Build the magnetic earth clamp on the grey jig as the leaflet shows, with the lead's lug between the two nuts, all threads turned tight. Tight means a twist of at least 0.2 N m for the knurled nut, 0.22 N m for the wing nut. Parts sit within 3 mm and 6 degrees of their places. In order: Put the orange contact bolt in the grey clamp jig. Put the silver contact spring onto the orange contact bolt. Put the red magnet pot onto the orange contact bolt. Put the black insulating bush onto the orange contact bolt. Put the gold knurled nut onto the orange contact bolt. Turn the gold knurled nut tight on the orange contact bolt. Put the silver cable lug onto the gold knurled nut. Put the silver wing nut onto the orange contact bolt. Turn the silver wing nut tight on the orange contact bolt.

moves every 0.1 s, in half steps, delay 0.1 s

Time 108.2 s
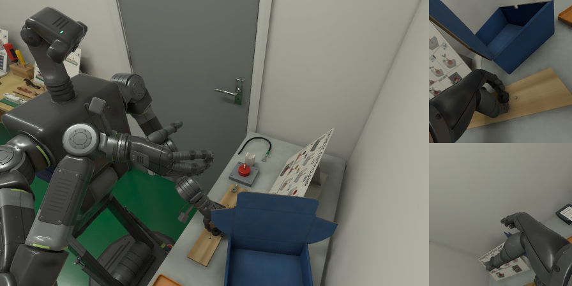C541 R484600363576513563562514423096t515488623i521606624m504606625r487607622l472604602e410635293 L497735390500600500404500528032t515477625i523431626m507429626r490460566l479461560e442703468

Lt500494500i500506500m500506500
Lt500496499i500502499m500502499
Lt500491497i500503498m500503498r500500499l500500499
Lt501487496i499505498m500504497r500500497l500500497
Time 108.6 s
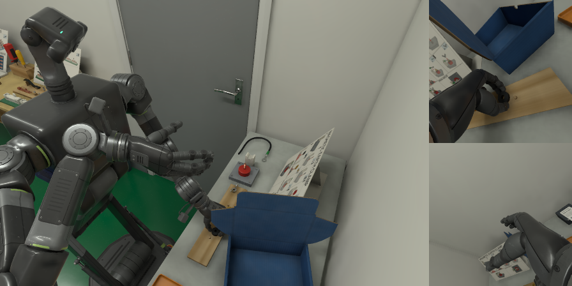C541 R484600363576513563562514423096t515488623i521606624m504606625r487607622l472604602e410635293 L497735390500600500404500528026t515475625i524435626m507434626r490460566l479461560e442703468

Lt501486496i499506498m499505498l501500497
Lm499506498r500500497
Lt501488497i499507498r500500497l501499498
Ll501500498
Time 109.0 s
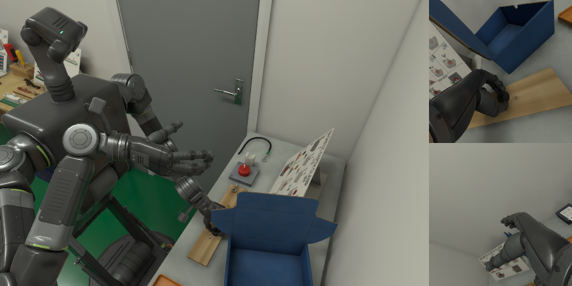C541 R484601363576513563562514423096t515488623i521606624m504606625r487607622l472604602e410635293 L497736390500600500404500528024t515473624i524434625m506434625r490460563l479461557e442703468

Lr500500497l500500498
Ll500500498
L500494500r500499497l500500498
L500490500
L499474503r500499498l500499498
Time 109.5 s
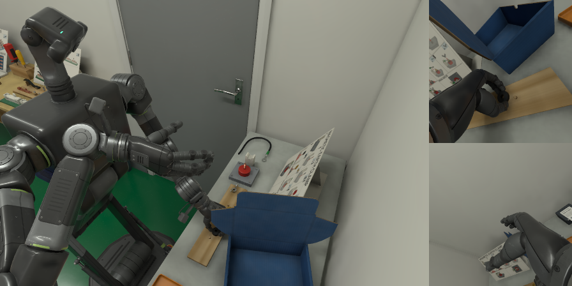C541 R484600363576513563562514423096t515488623i521606624m504606625r487607622l472604602e410635293 L497735390500600500404500528024t515473624i524434625m506434625r490460559l479460553e442703468

L499456503
L504438511495500499500
L510428524486500499500r499499499l500499499e513494527
L521432548473498497500e504492562
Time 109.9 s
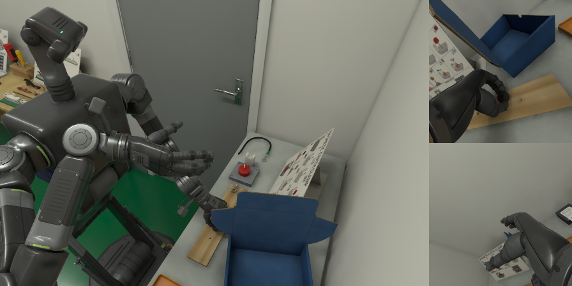C541 R484601363576513563562514423096t515488623i521606624m504606625r487607622l472604602e410635293 L497728390500600499404501528024t515473624i524434625m506434625r490459557l478459552e443703467

L532442570460498496500
L538452589452496493500i499508498r500498499
L541458597448496491500
L542460598449494488500
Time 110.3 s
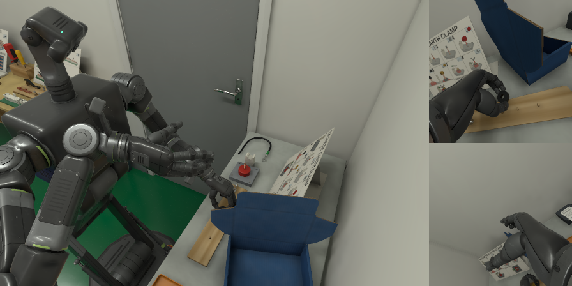C541 R484601363576513563562514423096t515488623i521606624m504606625r487607622l472604602e410635292 L504715403505596471404512525024t515473624i524434625m506434625r490457556l478458551e441701484

L544462602451492484500
L542464603467492483500
L542468603486494480500
L542470598508496482500
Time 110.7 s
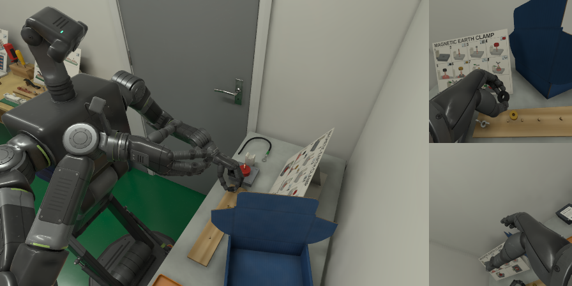C541 R484600364576513563562514423096t515488623i521606624m504606625r487607622l472604602e410635293 L513707423516583447405528515024t515473624i524434625m506434625r490457556l478458551e430693507

L541474597528498488500
L542476596541500499500
L542476596548502511500e576400569
L542480591549502520500e584390560
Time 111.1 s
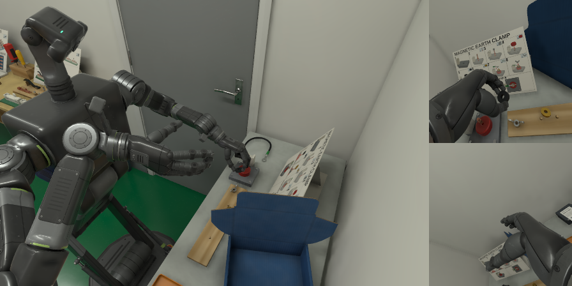C541 R484600364576513563562514423096t515488623i521606624m504606625r487607622l472604602e410635292 L521703443521591463407529520024t515473624i524434625m506434625r490457556l478458551e433681521

L540482588546502524500e582388545
L534494577541502522500
L527506561533502520500
L517522541523502515500
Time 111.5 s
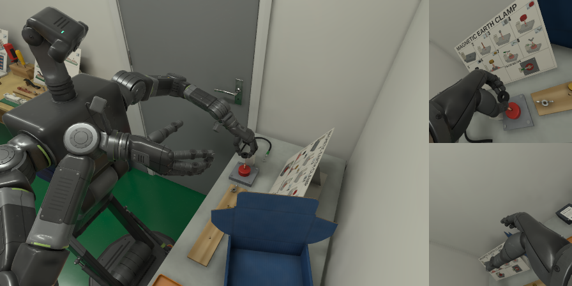C541 R484600364576513563562514423096t515488623i521606624m504606625r487607622l472604602e410635293 L528701461505599491404508527024t515473624i524434625m506434625r490457556l478458551e448660531

L509530523513500506500
L502532511506500503500
L498524501
L499514498
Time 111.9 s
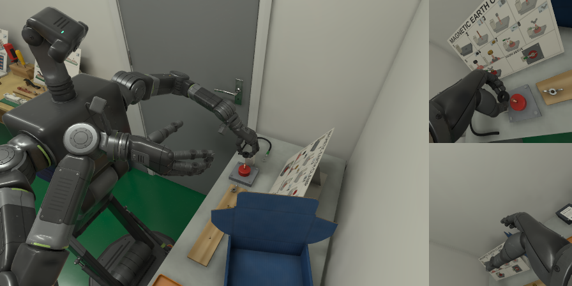C541 R484600364576513563562514423096t515488623i521606624m504606625r487607622l472604602e410635292 L529707466500600500404500528024t515473624i524434625m506434625r490457556l478458551e452657531

hold
hold
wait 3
L498498497
hold
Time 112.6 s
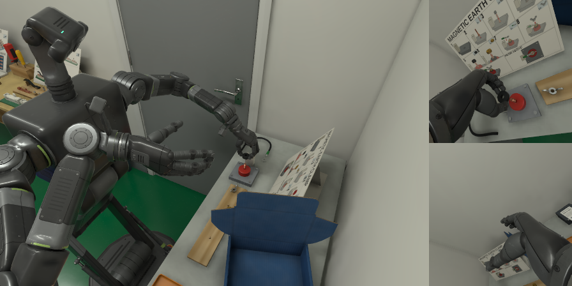C541 R484600364576513563562514423096t515488623i521606624m504606625r487607622l472604602e410635292 L529709466500600500404500528024t515473624i524434625m506434625r490457556l478458551e451658530

hold
Li498508498m501505499
hold
hold
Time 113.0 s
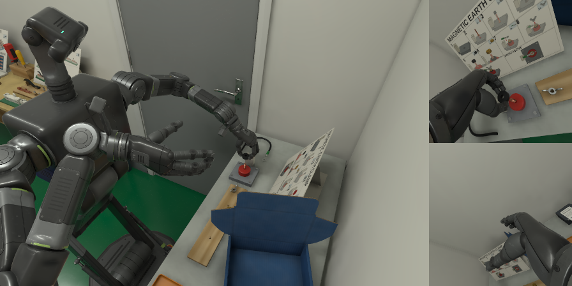C541 R484600364576513563562514423096t515488623i521606624m504606625r487607622l472604602e410635292 L529709466500600500404500528024t515473624i524434625m506434625r490457556l478458551e451659530

hold
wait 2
L499504498
L499512498
L499526498
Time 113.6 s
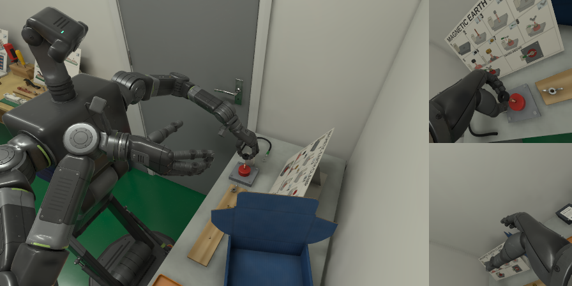C541 R484600364576513563562514423096t515488623i521606624m504606625r487607622l472604602e410635293 L529710466500600500404500528024t515473624i523434625m507434626r490457556l478458551e451659530

L499536498501500497500
L499538498
L497534499
L497528499
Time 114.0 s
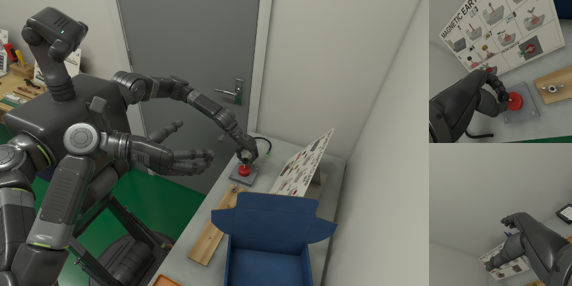C541 R484600364576514563562514423096t515488623i521606624m504606625r487607622l472604602e410635293 L530716466501600500404501528024t515473624i523434625m507434626r490457556l478458551e450663528

L499528498
L499534498
L499540498
L499530498
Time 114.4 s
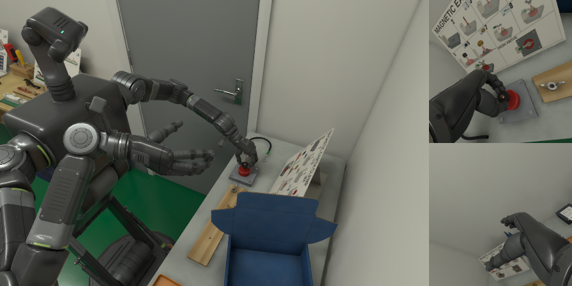C541 R484600364576513563562514423096t515488623i521606624m504606625r487607622l472604602e410635293 L529723466501600500404501528024t515473624i523434625m507434626r490457556l478458551e449666527

L499518498
hold
hold
hold
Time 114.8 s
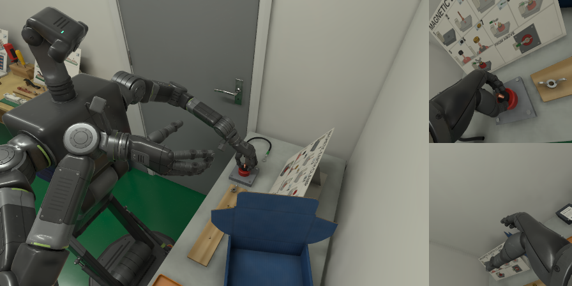C541 R484600364576513563562514423096t515488623i521606624m504606625r487607622l472604602e410635293 L530727466501600500404501528024t515473624i523434625m507434626r490457556l478458551e448669526

Lt501494499i499504499m500503499
Lt500501500i500501500m500501500
Li500499500m500499500
Lt500501500i500498500m500498500
Lt500501500i500497500m500497500
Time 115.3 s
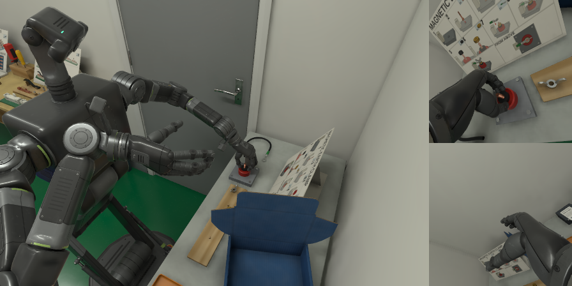C541 R484600364576513563562514423096t515488623i521606624m504606625r487607622l472604602e410635293 L530727466501600500404501528026t515475624i523434625m507434626r490457556l478458551e448669526

Lt500503500i500497500m500497500
Lt500509500i500492500m500491500r500502504l500501503
Lt500510500m500493500
Lt500506500r500502507l501502506
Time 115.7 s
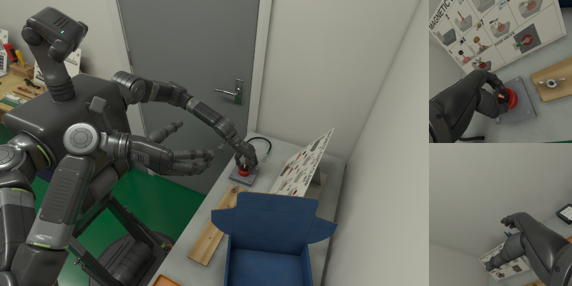C541 R484600364576513563562514423096t515488623i521606624m504606625r487607622l472604602e410635293 L530727466501600500404501528035t515478624i523429625m507428626r490457557l478459552e448669526

Lt500501500r500500504l500501503
Lr500500504l500500503
Lt500498500l500500502
L499494498t500499500r500500502
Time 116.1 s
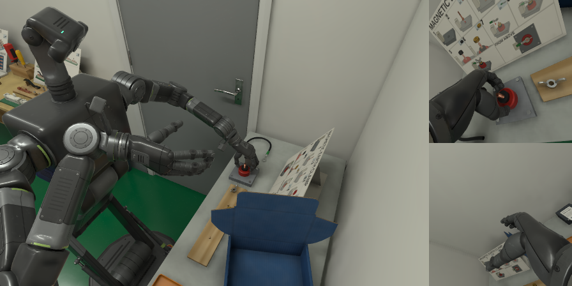C541 R484600364576513563562514423096t515488623i521606624m504606625r487607622l472604602e410635293 L530727466501600500404501528045t515484624i523424625m507424626r490459564l478460557e448669526

L499484498r500500502
L498470497l501500501
L496454493499500498500r500501501
L493446483491498493500t500497500i500501500m499502499
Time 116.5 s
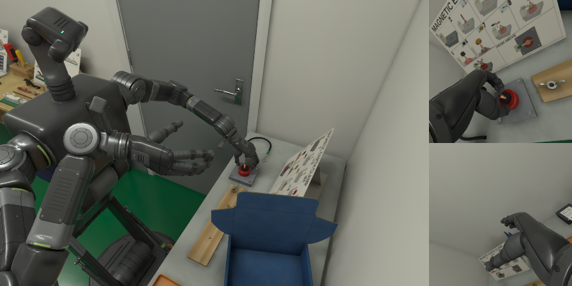C541 R484600364576513563562514423096t515488623i521606624m504606625r487607622l472604602e410635293 L530725466501600500404501528044t515483624i523424625m507424626r490459566l478460559e448668526

L487446470482498485500t500493499i500503500m499504499r500500499l500500499
L481458456472498477500t500498500i500501500m500502500r500501500l500501501
L476472440464496470500i500501500r500500501
L474482432460494468500m500499500r500500501
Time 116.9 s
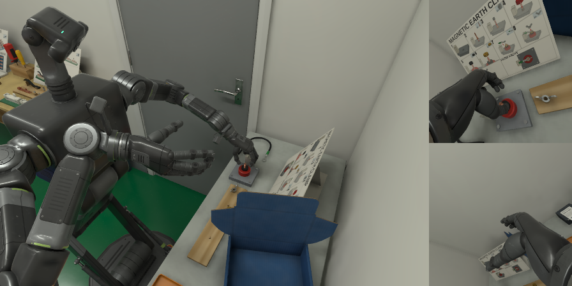C541 R484600364576513563562514423096t515488623i521606624m504606625r487607622l472604602e410635293 L528714459512598487405516526038t515479624i523426625m506427625r490460566l479461559e445667528

L471486427456494465500
L472488424464492470500t500501500
L467492417473488481500
L467494413491490496500
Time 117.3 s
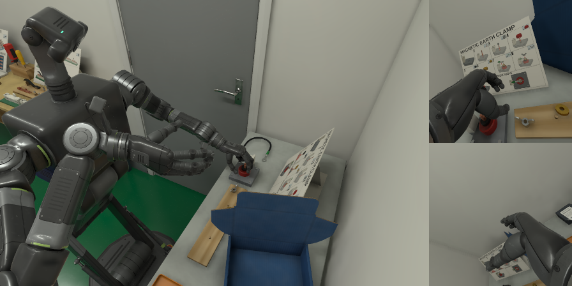C541 R484600364576513563562514423096t515488623i521606624m504606625r487607622l472604602e410635293 L523711443534587463410541514039t515480624i523426625m506426625r490460567l479461560e428685519

L467498413511494515500
L470502418529502525500
L473506423537508532500
L476510431540512532500
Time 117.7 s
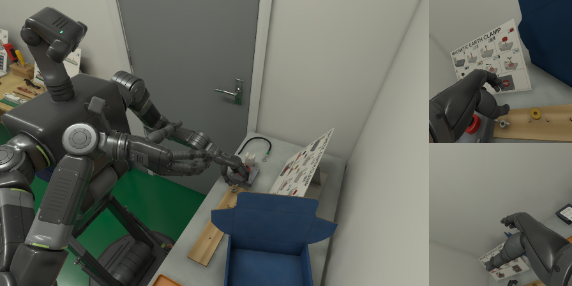C541 R484600363576513563562514423096t515488623i521606624m504606625r487607622l472604602e410635293 L517712427526592472406531514040t515481624i523426625m506426625r490460567l479461560e428696502

L476514440539512531500
L478522450532510527500
L482532462527508522500
L489540474517506513500
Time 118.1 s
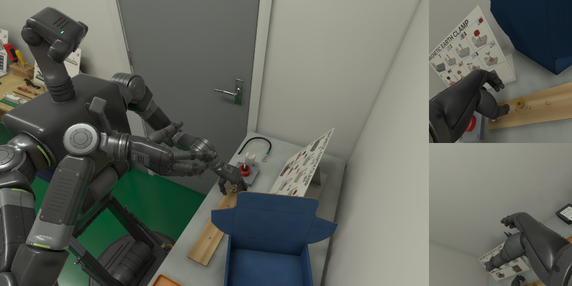C541 R484601363576513563562514423096t515488623i521606624m504606625r487607622l472604602e410635293 L512716416506600494404507526040t515481624i523426625m506426625r490460567l479461560e444698489

L494542485509504507500
L497536495
L497528499501500502500
L498514501
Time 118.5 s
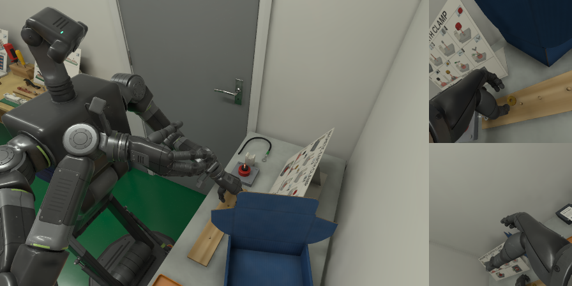C541 R484601363576513563562514423096t515488623i521606624m504606625r487607622l472604602e410635293 L511724414501600500404501528040t515481624i523426625m506426625r490460567l479461560e446699484

hold
L498500501
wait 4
L499498503
hold
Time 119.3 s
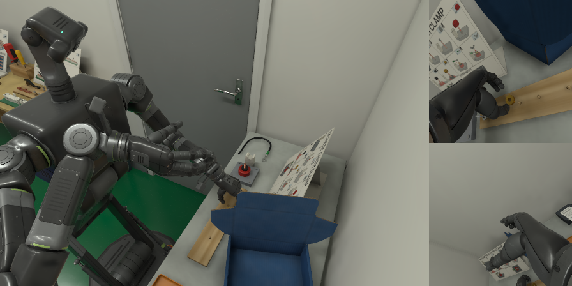C541 R484601363576513563562514423096t515488623i521606624m504606625r487607622l472604602e410635293 L511725414501600500404500528040t515481624i523426625m506426625r490460567l479461560e445699484

hold
hold
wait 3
L500504500
L500512500
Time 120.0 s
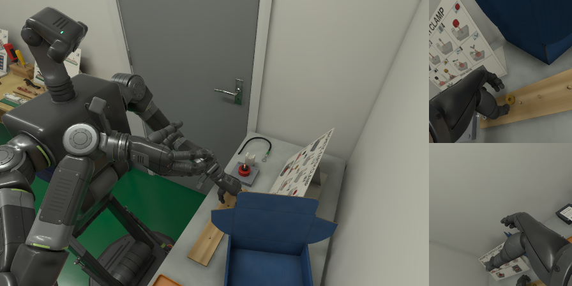C541 R484600363576513563562514423096t515488623i521606624m504606625r487607622l472604602e410635293 L511725414501600500404500528040t515481624i523426625m506426625r490460567l479461560e445699484

L500524500
L500532500
L499538503
L498536501498500501500
